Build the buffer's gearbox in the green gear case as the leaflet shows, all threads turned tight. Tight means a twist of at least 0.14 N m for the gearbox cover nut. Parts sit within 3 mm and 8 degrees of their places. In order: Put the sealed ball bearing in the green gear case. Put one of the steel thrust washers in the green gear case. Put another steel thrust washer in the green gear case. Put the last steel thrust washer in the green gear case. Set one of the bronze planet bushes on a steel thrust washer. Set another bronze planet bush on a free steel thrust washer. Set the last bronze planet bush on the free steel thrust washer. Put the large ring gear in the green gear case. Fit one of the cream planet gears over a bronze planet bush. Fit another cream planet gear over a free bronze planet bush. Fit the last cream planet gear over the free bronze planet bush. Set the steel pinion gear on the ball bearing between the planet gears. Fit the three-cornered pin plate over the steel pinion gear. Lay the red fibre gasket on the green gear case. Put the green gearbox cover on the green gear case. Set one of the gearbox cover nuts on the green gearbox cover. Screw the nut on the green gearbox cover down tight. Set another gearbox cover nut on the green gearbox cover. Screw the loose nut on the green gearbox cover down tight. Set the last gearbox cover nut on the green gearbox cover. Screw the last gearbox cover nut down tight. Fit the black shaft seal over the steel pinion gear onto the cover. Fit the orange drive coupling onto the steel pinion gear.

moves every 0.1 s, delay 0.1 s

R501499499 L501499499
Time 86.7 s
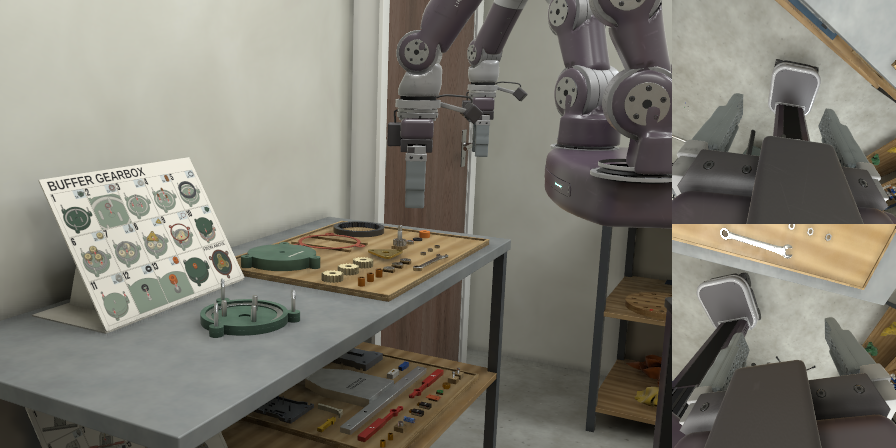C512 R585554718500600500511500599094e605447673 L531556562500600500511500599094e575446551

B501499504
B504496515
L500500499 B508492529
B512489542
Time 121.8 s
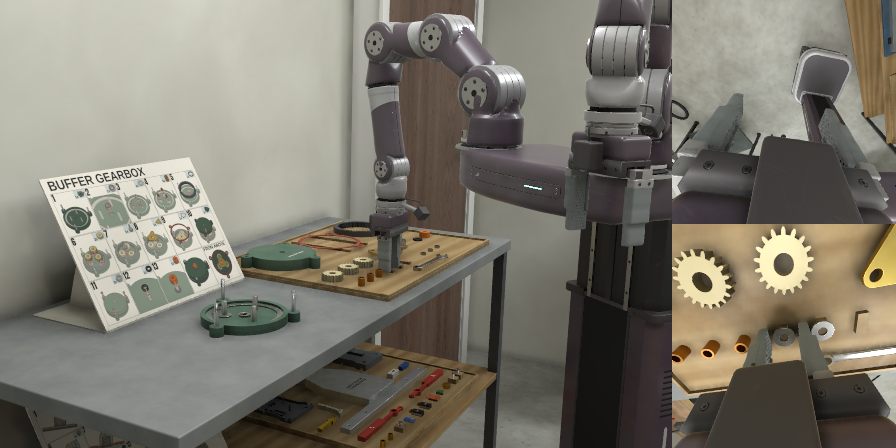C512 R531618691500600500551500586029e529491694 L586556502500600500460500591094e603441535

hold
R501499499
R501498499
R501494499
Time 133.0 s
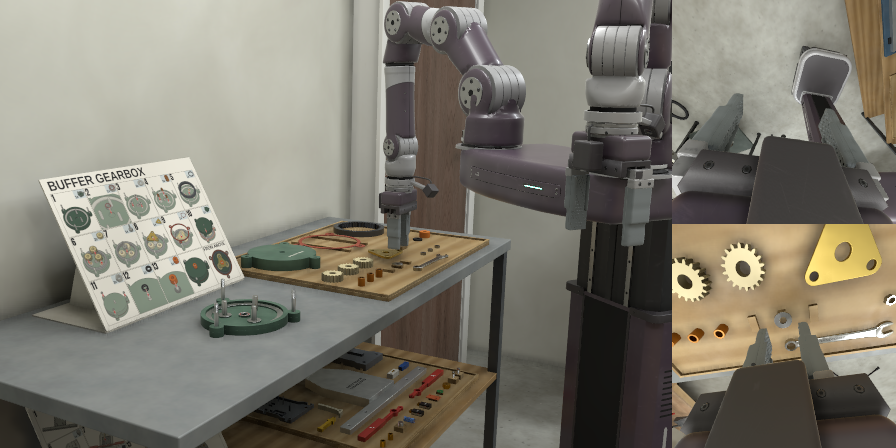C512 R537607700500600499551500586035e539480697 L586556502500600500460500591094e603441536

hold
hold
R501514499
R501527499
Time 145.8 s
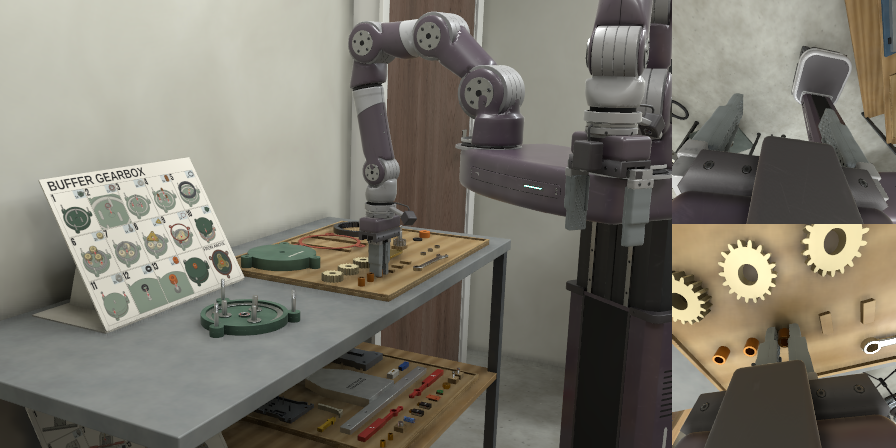C512 R524618680500600500561500579014e520491683 L586556502500600500460500591094e603441536

R501498499
R501494499
R500489500
R500484500
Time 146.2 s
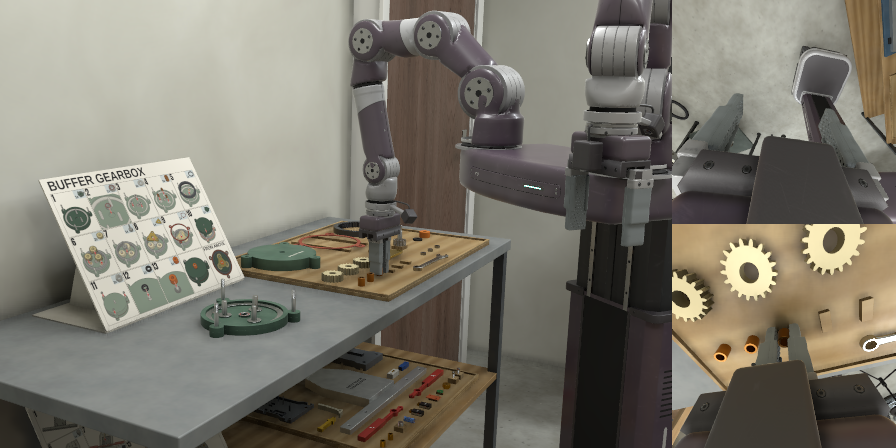C512 R524616679500600500561500579014e520490683 L586556502500600500460500591094e603441536

R501481500
R501486500
hold
hold
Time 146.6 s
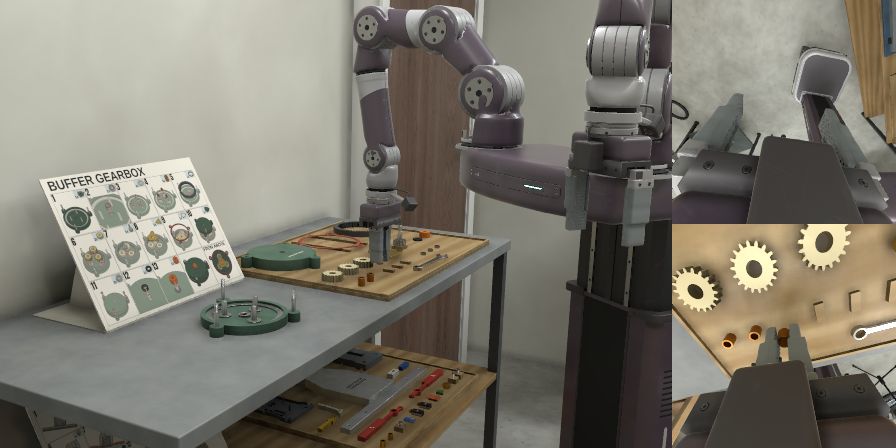C512 R525610679500600500561500579014e522483682 L586556501500600500460500591094e603441536

hold
R490498490
R479497480
R470495471
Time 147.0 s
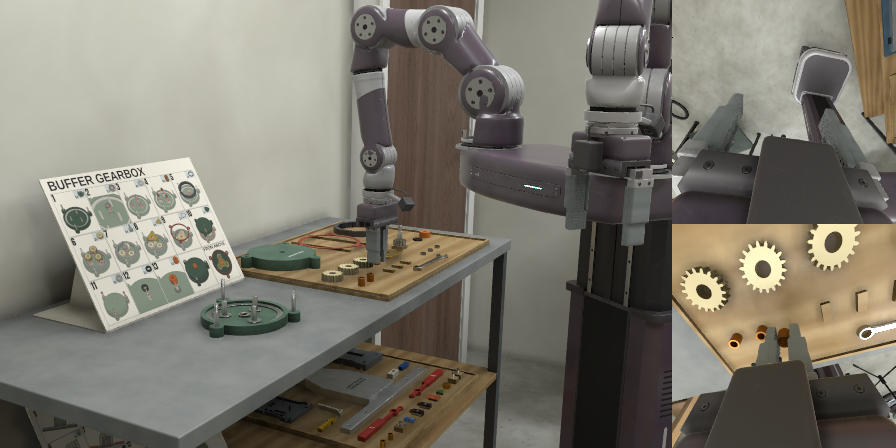C512 R520610675500600500562500579014e518483676 L586556502500600500460500591094e603441536

R465495465
R463494463
R463494465499499501500
R463495465
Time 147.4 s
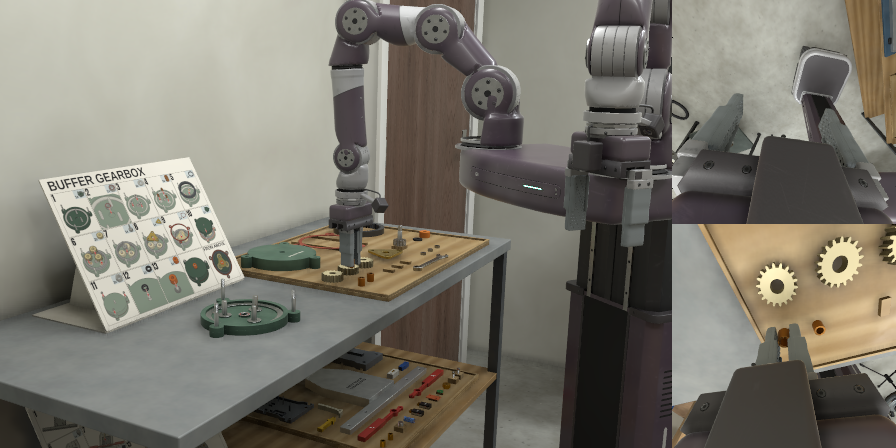C512 R506608661500600500561500579014e512481662 L586556501500600500460500591094e603441536

R463495465500499500500
R463494464
R462494463
R463495463
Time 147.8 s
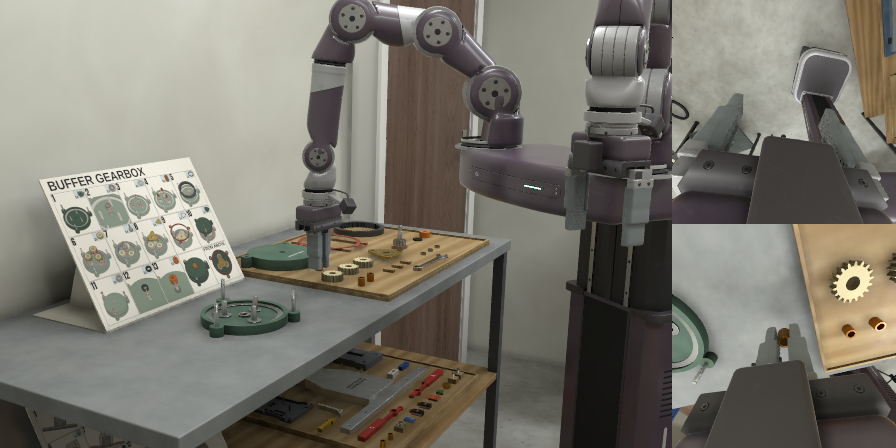C512 R489606646501600501560499580014e507481646 L586556501500600500460500591094e603441536

R462494463499499501500
R462494464
R463495464
R463495464
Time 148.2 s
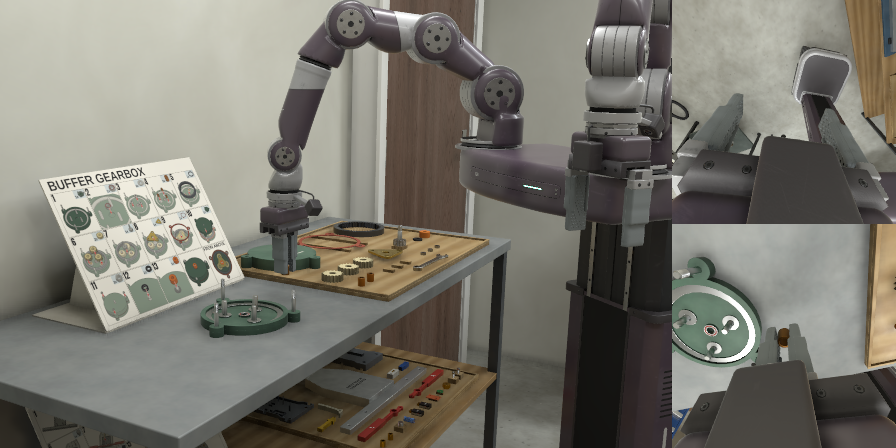C512 R472604629500600500560500580014e505484634 L586556501500600500460500591094e603441536

R462494464
R462495464
R463497465500499501500
R471500472
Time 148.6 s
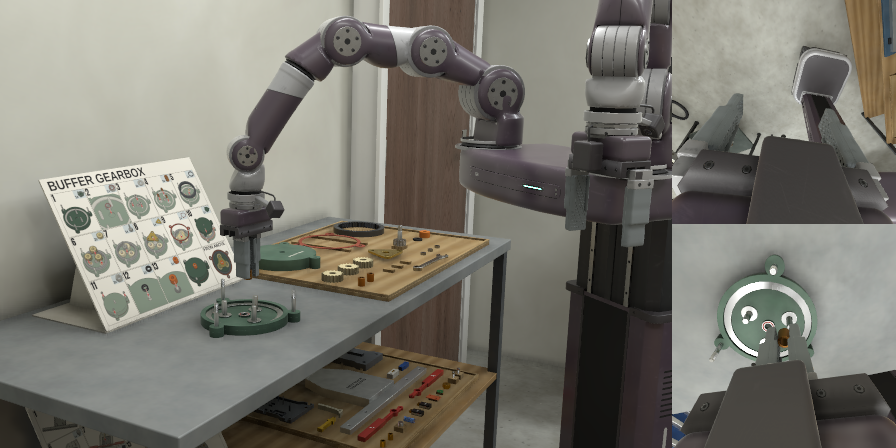C512 R454602611500600500559499580014e501495623 L586556501500600500460500591094e603441536

R479502480
R489501490499500501500
R497500498
hold
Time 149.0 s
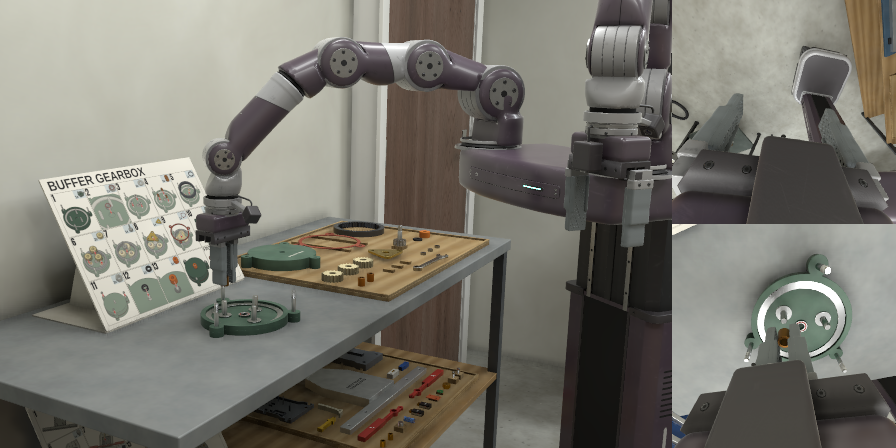C512 R448602605500600500559500581014e500501620 L586556501500600500460500591094e604441536

hold
hold
hold
R500510501
R501520501
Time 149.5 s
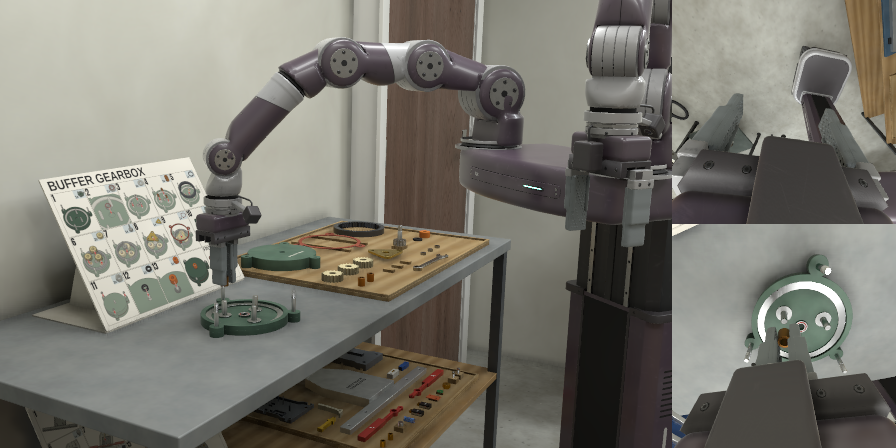C512 R447603605499600500559501581014e500503620 L586556501500600500460500591094e603441536

R501516501
R500507500
R501502500
R501501500
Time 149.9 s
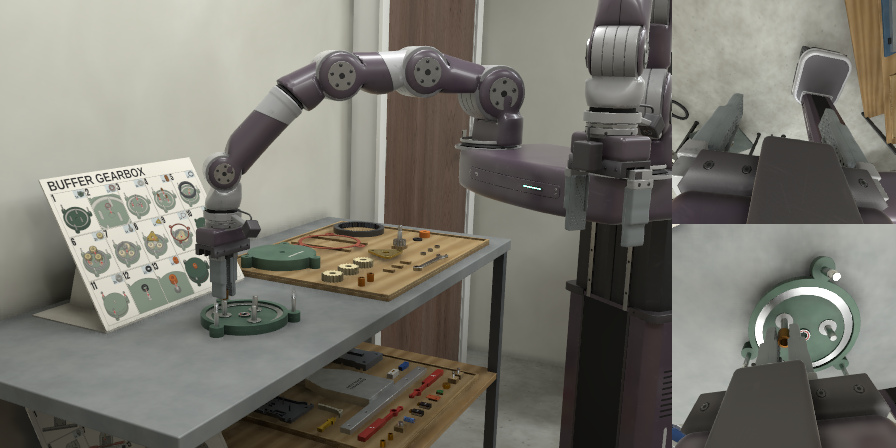C512 R447609605500600500559500581014e499507620 L586556501500600500460500591094e604441536

hold
R501501501
R501502501
R501503501
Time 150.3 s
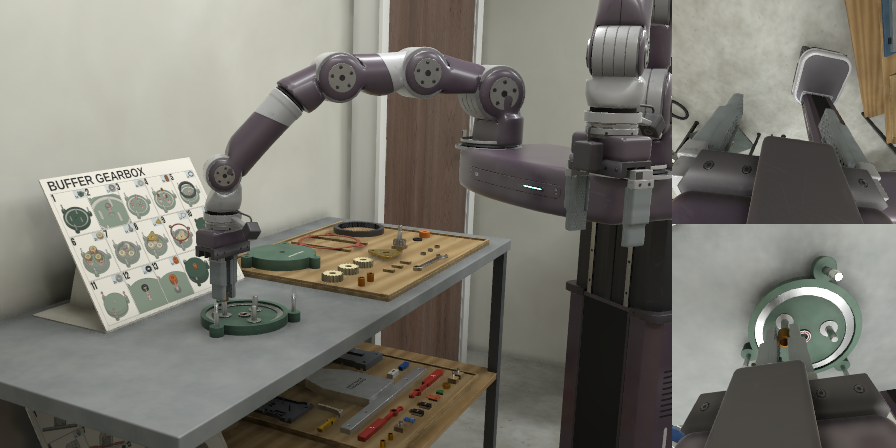C512 R447610605500600500559500581014e499508620 L586556501500600500460500591094e603441536

hold
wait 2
R501499500
R501500500
R501507500
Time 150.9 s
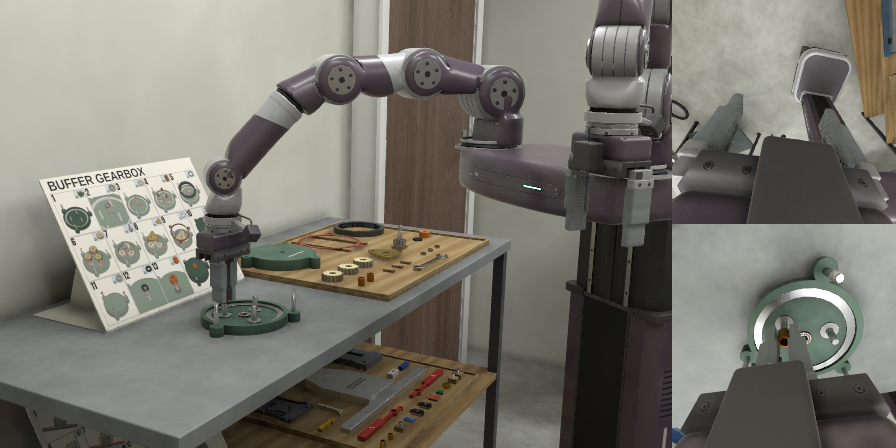C512 R447611606500600500559500581014e499509620 L586556501500600500460500591094e603441536

R501515500
R501514500
R501508500
R501503500
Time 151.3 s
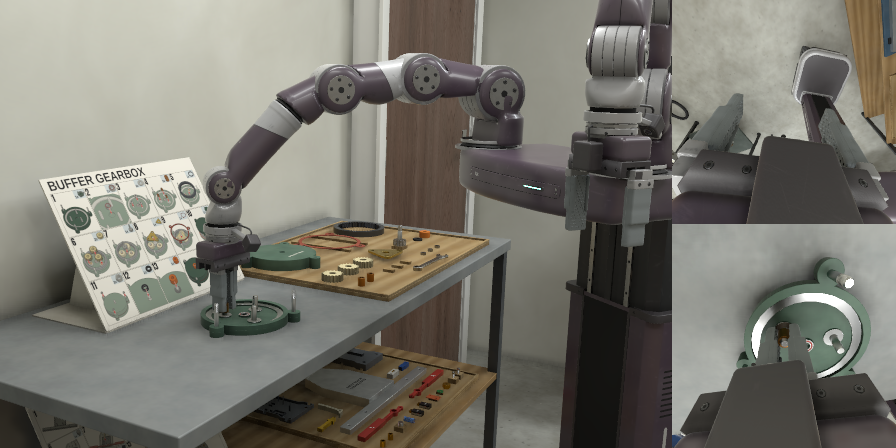C512 R447616605500600500559500581014e499514620 L586556501500600500460500591094e603441536

hold
hold
hold
R501500500500500500510
R501500500500500500508
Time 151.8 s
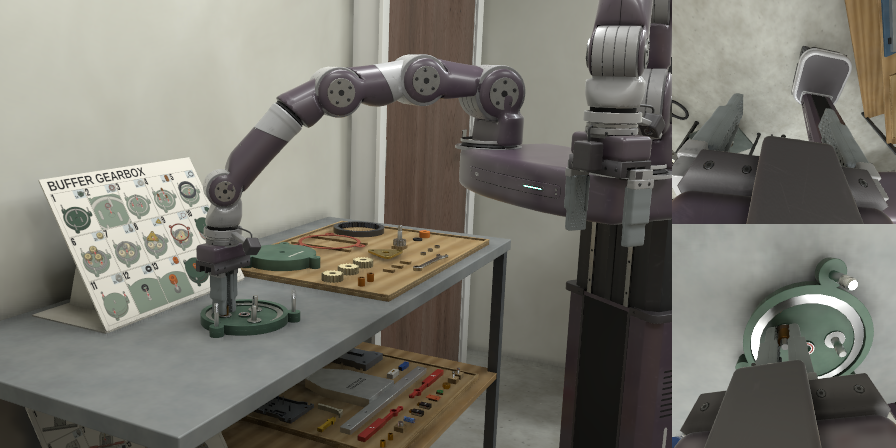C512 R447617605499600500559500581014e499514620 L586556501500600500460500591094e603441536

hold
R501499501
R501490501
R501473501
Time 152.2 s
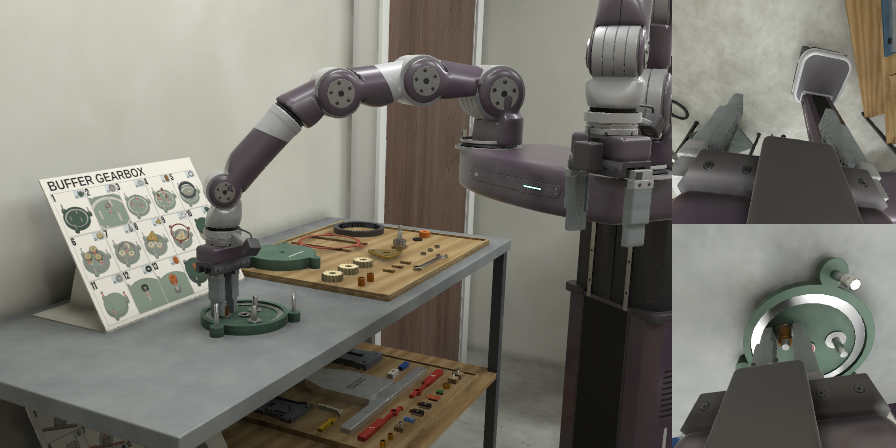C512 R447617605500600500559500581022e499515620 L586556501500600500460500591094e603441536

R507465506500499500500
R518469515
R528479525500499500500
R536490532500498499500
